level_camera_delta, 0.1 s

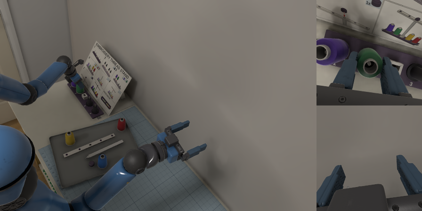R 238 679 506, 87 -9 48, 48 0 -87, 94. L -306 1121 1139, 25 93 26, 71 0 -71, 42. Base. Camera 1198, 12 73 67, 99 -17 0

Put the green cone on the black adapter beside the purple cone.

R500500500 L500502500500500500494 B500500500
